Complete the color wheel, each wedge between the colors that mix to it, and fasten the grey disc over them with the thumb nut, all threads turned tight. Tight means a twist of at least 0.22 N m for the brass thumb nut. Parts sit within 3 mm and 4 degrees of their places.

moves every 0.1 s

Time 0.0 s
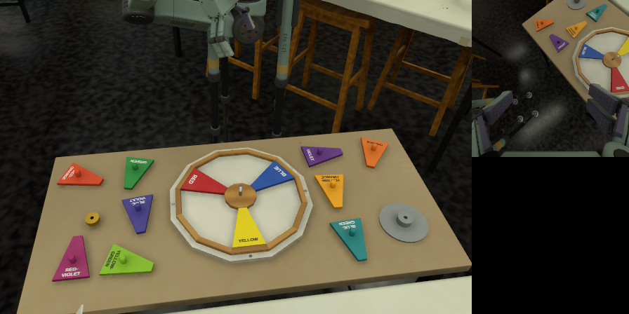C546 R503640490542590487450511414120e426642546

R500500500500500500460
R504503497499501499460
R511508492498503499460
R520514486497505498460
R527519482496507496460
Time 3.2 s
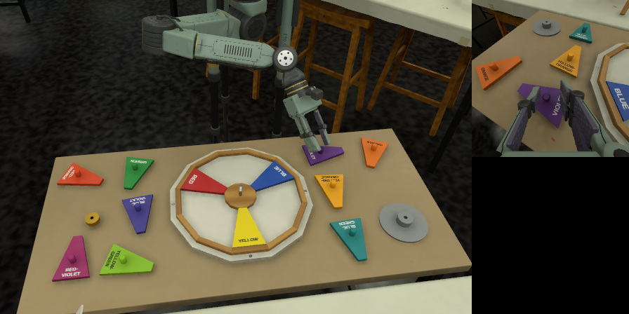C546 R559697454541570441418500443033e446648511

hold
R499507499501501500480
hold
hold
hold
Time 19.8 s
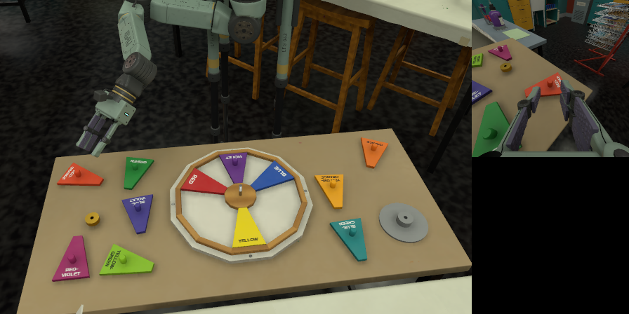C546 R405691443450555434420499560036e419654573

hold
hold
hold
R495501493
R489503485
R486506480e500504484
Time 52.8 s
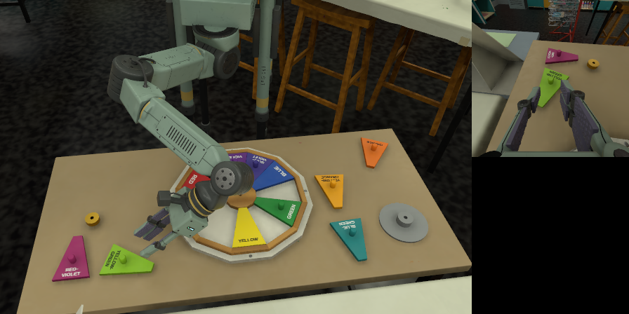C546 R453691370425564482476500597036e439641447

hold
hold
R492501498
R482503496
R475506495
R475509494
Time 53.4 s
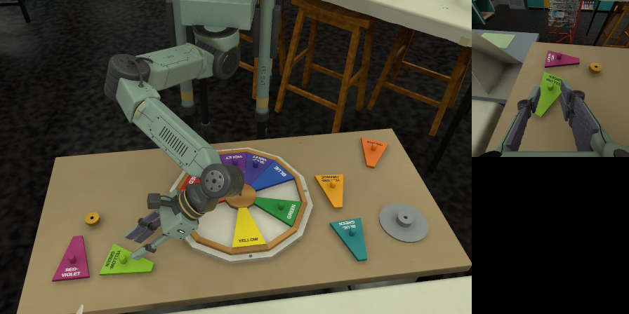C546 R447692369425564482476500597036e436641449

R479511495
R485512497500500500492
R491512498
R495510499
R498506499
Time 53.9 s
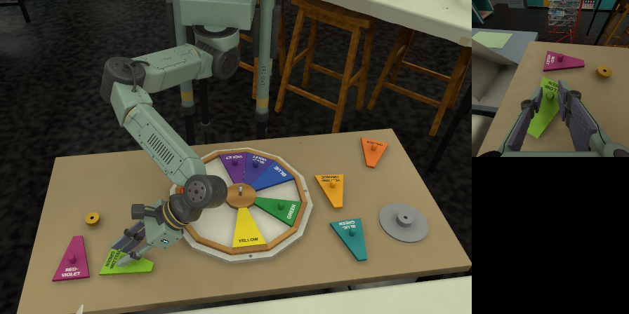C546 R440698367425564482476500597028e433644450

hold
hold
R501499500499500500479
hold
R500500500500500500500
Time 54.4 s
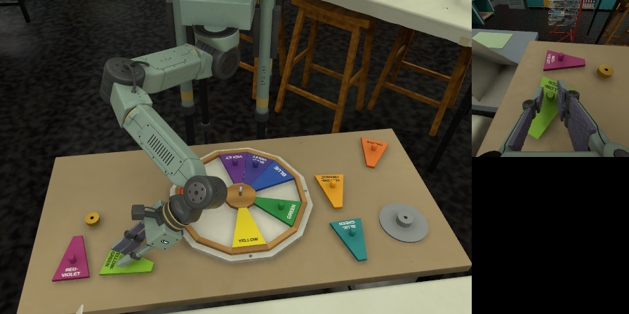C546 R440699367425564481476501597021e433645450

hold
hold
hold
hold
hold
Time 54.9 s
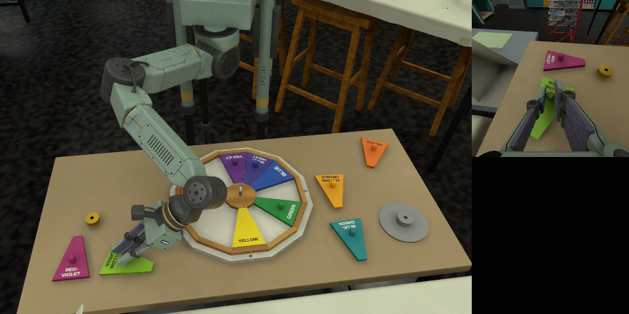C546 R440699367425564482476500597015e433645450

R501490501500499500500
R503479501500497500500
R509469503500492500500
R514467504500488500500
R518471502500484501500
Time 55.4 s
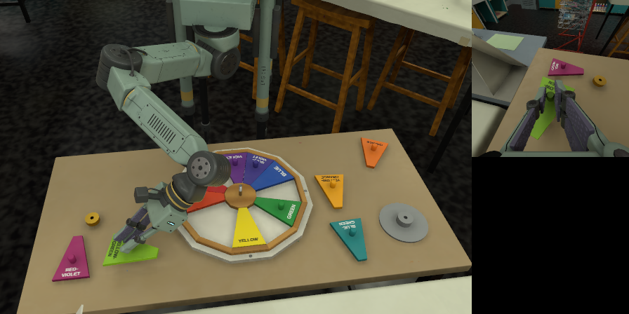C546 R444686368428564471463501593015e431638454

R518479499500482501500
R520487499500481500500
R521493501501480500500e486502512
R521497503500480500500e483511510
R521499503500480500500e483510511
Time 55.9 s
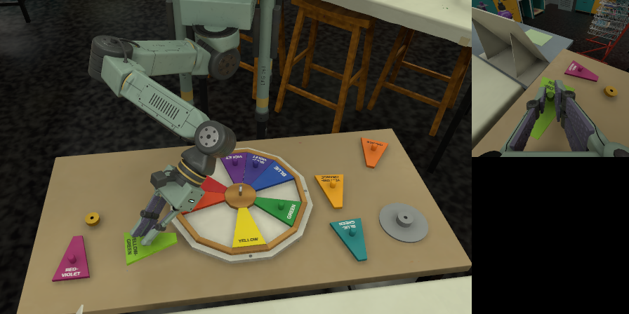C546 R455681368442563448433500574015e425636461

R521500503499481501500e485510511
R522500503500481501500e484519508
R522501503500481500500
R521500504500481500500
R523500505499480500500
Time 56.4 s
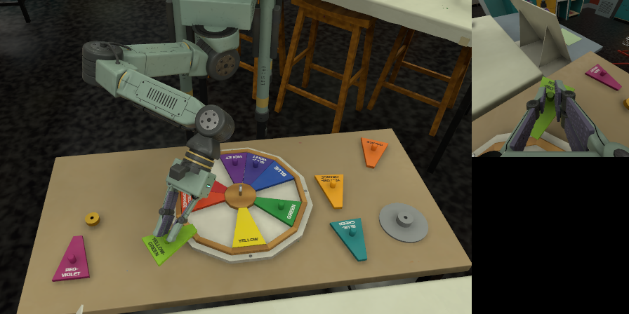C546 R466681370463563432412499547015e418642466

R522499505499480500500
R522500505500480500500
R522500506500480500500
R523500506500480500500
R523500507500480500500
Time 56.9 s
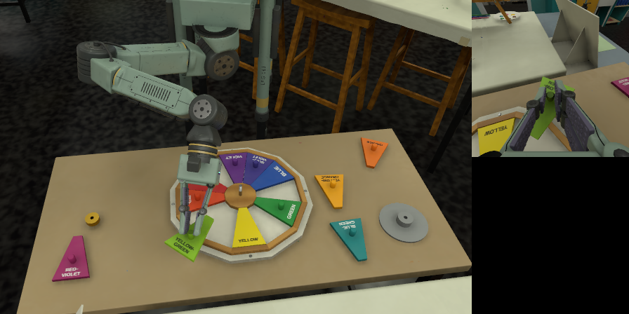C546 R478681373489562422401499513015e412645473

R523500507500481500500
R524500508499480500500
R523500508499480500500
R523500508500480499500
R522500508500480499500
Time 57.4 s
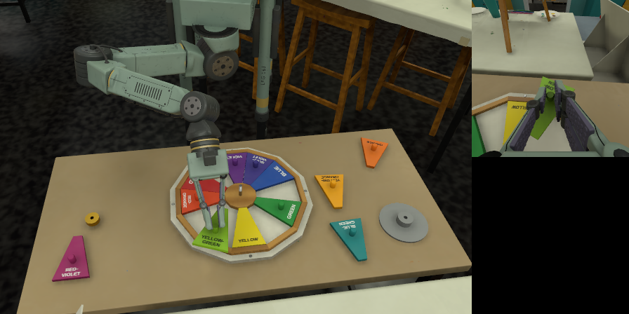C546 R491681377517561423403499478015e408651477

R523500509500480500500
R522500510500481500500
R522500510500481500500
R522500510499480499500e498507502
R523500511499480499500e498510500
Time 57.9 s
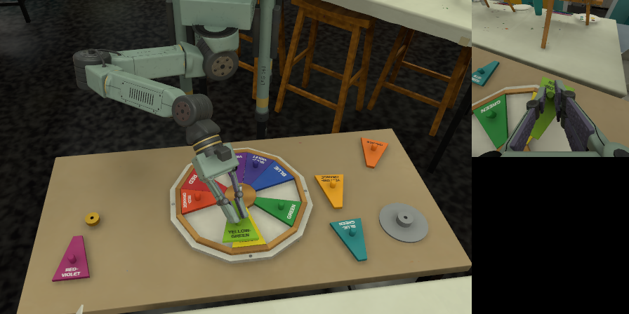C546 R502681382543561433416498445015e406655479

R522501512500480500500
R522502512500480500500
R520504511500481500500
R520506512500482499500
R518508511500484499500
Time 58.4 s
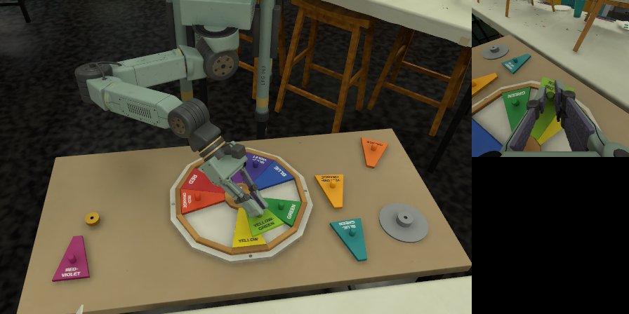C546 R513683388563560451439499421015e407663476

R514510509499487500500
R512512508499489500500
R509512506500491500500
R506512504500494500500
R503510502500497500500
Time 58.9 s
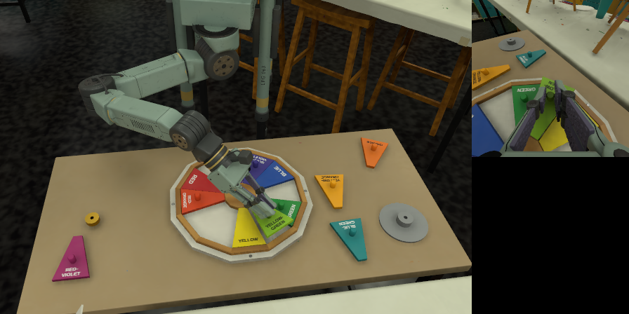C546 R518689392570560461453498412015e408671473

R501506502
hold
hold
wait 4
R500501499
R500503499499499500500
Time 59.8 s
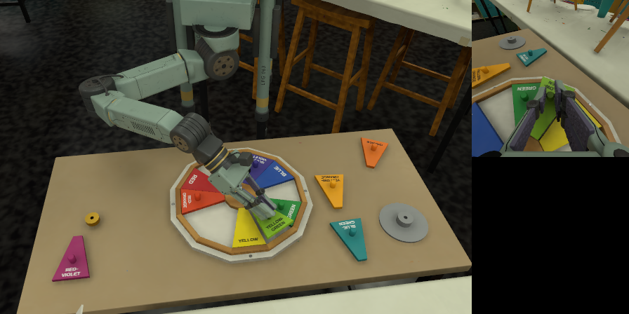C546 R518690392570560462453498412015e408672473

R500505500
R499506500499500499500
R499506500499500499500
R499505501498500498500
R500505501
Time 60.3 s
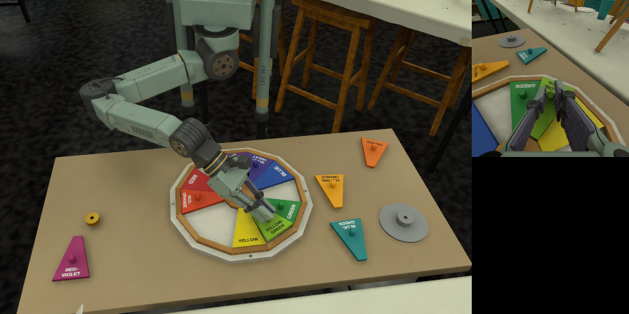C546 R518693392572557460454496411015e408676474

R500504501499500499500
R499503501
R499502501
R500503500502500502500
R501504499505500504500
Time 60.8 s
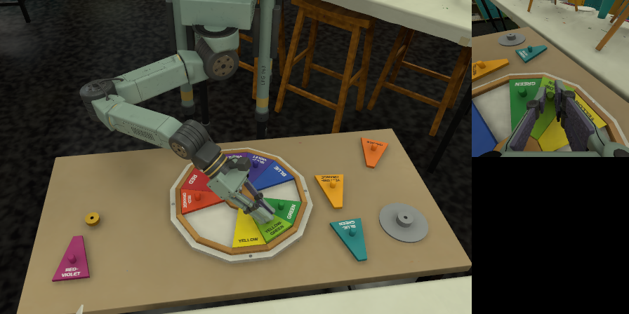C546 R518695392571559461454497411015e407677475

R502504498506500505500
R502503498504500504500
R501502499502500502500
hold
hold
R500500500500500500510
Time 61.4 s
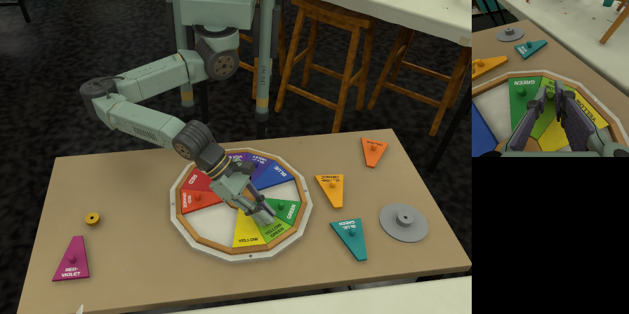C546 R519696391568564465454500411015e409673471

R500500500500500500517
hold
hold
hold
hold
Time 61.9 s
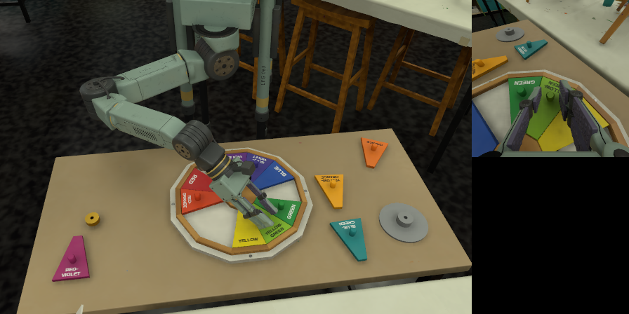C546 R519696391568564465454500411032e409673471

hold
R502490500500499500500
R506480501500497500500
R515474504500491501500
R524474507501486501500
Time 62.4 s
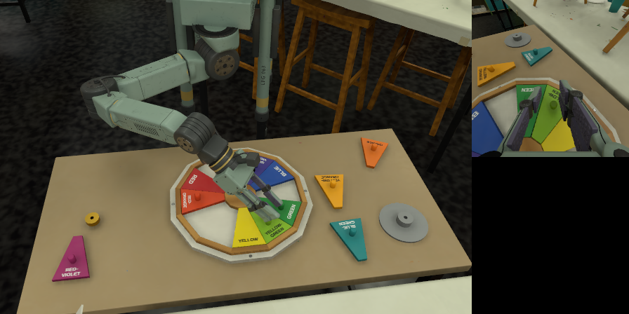C546 R523688393571564471462500408032e411670468

R532481510501483501500
R534488512500481501504
R535495513500481501500
R534498513500481501500
R534500515500481501500
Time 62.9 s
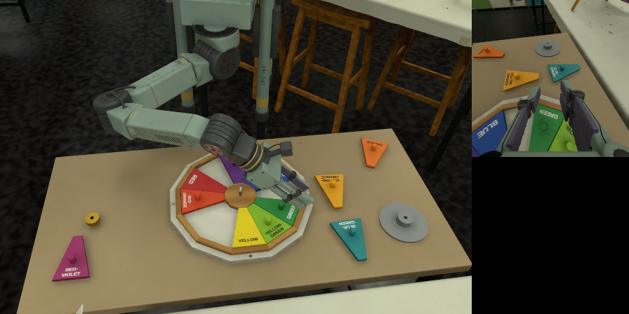C546 R540683399575566496495500400036e423669454

R534501517500481501500
R534501518500480501500
R534500518500480501500
R533500519500481501500
R533500521500481501500
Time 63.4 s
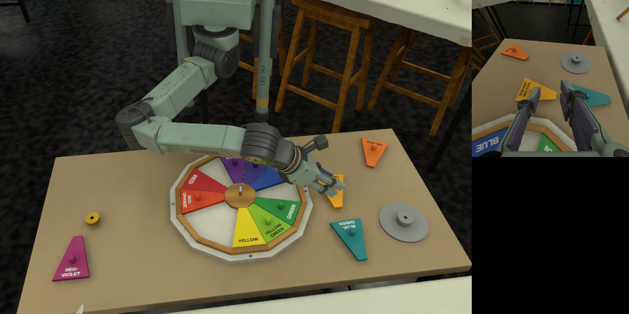C546 R558683408570568522530500405036e440671441

R532500522500481501500
R531500522500481501500
R531500523499481501500
R530500524499481501500
R528500525499481501500
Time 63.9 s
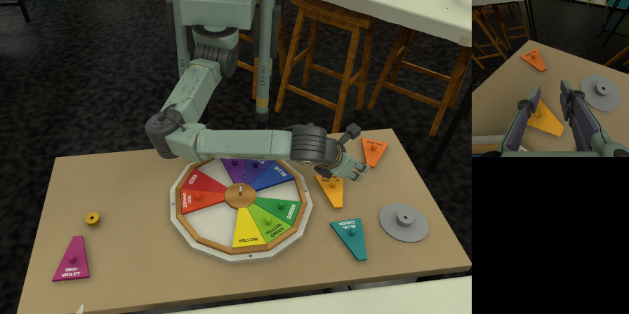C546 R574683420557569544561501421036e460670432

R527501526499480500500
R526501526499480500500
R525501526499481501500
R523503525499482501500
R521505524499483501500
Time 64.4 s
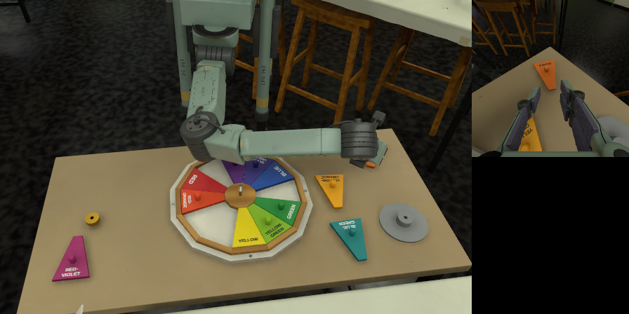C546 R587684434538570560584500446036e482668429

R518507522500485500500
R515508518500487500500
R511510515499489500500
R509512512499491500500
R506511508499495500500
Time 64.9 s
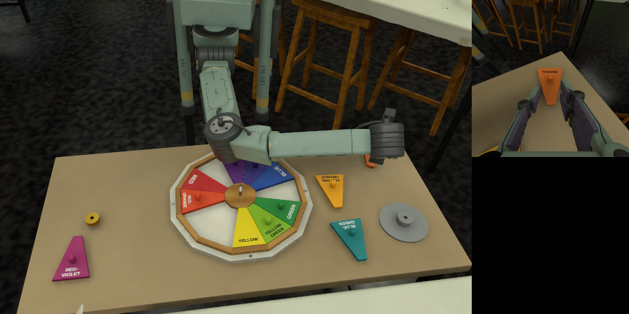C546 R594689442525571566594500465036e495669429

R503510504500498500500
R501506501500499500500
hold
hold
hold
hold
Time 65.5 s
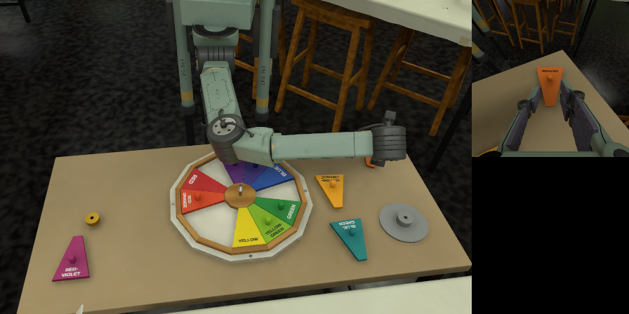C546 R594691442524571566594500466036e497671429

R503501508
R506502517
R508505524
R508508524
R507512521
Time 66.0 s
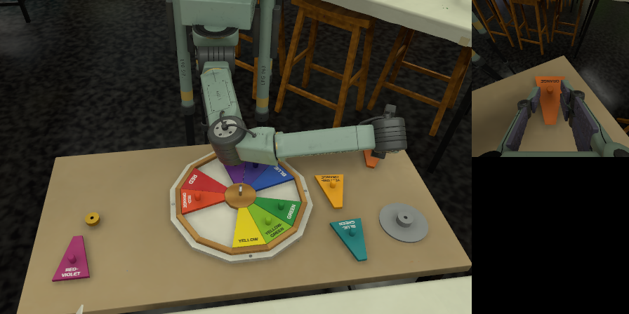C546 R598694452524571566594500466036e497672429

R505513515500500500492
R503512509
R501509504
R500505502
hold
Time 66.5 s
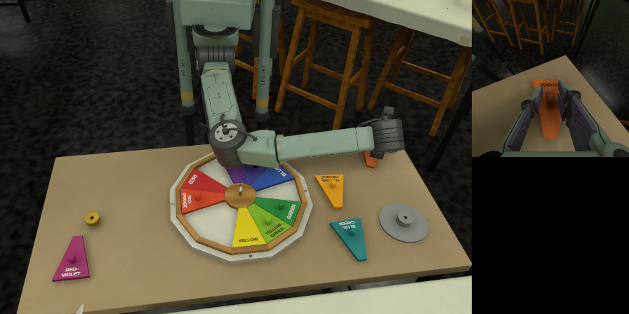C546 R599698456524571566594500466028e497675430

hold
R500500500500500500480
hold
hold
hold
hold
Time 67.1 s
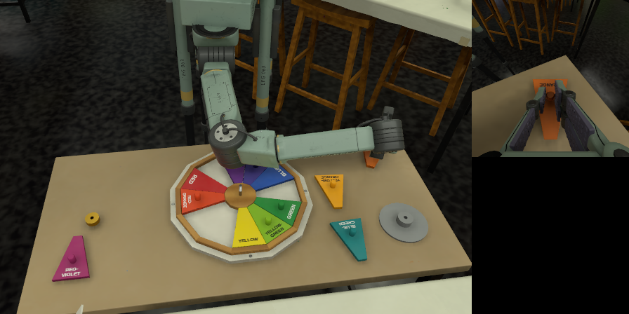C546 R599698456524571566594500466015e497675430

hold
hold
hold
R500489499500501500500
R499478497500503500500
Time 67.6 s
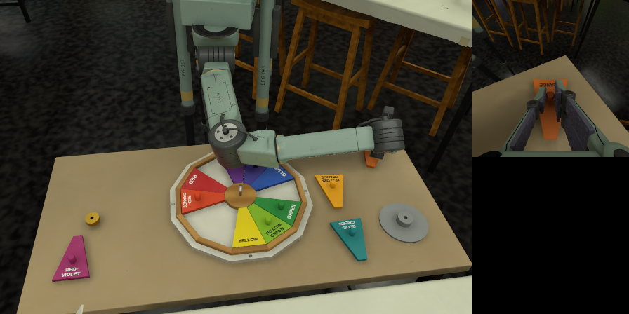C546 R599697455524571566594500466015e497675430

R496469493500508500500
R493469489501513500500
R490472485501517500500
R489479484501519500500e465487499
R488487483500519499500
